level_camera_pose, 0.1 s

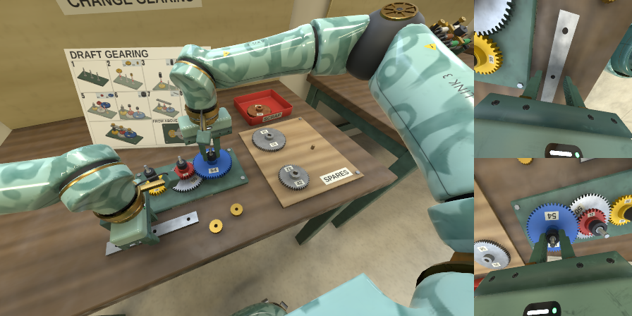R -71 338 310, 1 100 0, -93 0 -37, 23. L -194 397 132, 0 100 1, 36 1 -93, 42. Base. Camera 413, 0 75 66, 100 0 0
R482584327501600500407500463023 L452599283500600501536501407042 B500500500

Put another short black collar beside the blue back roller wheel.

R482585327501600500407501463018 L452602283500600501536501407042
